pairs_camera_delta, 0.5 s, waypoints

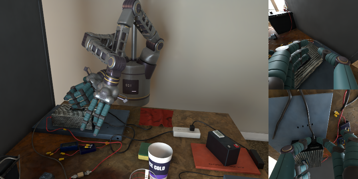R -206 172 1161, -34 89 30, -19 25 -95, 20, tips 0 -23 232, 37 125 232, 0 25 235, -37 125 232. L -389 57 1231, -72 56 -41, -63 -27 73, 39, tips 0 35 232, 37 -32 234, 0 -32 234, -37 -34 234. Camera 666, 2 -93 -37

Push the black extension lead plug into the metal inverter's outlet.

R: position x=+3 y=-5 z=-4 rotation rx=+0.1 ry=+0.4 rz=+0.6 grip=+11 thumb thumb_x=+0 thumb_y=-8 thumb_z=+0 index index_x=+0 index_y=+7 index_z=-3 middle middle_x=+0 middle_y=+7 middle_z=+0 ring ring_x=+0 ring_y=+7 ring_z=-3 | L: position x=+20 y=-26 z=+12 rotation rx=+1.7 ry=-0.5 rz=+0.2 grip=+1 thumb thumb_x=+0 thumb_y=+0 thumb_z=+0 index index_x=+0 index_y=-1 index_z=+0 middle middle_x=+0 middle_y=+0 middle_z=+0 ring ring_x=+0 ring_y=-14 ring_z=+4
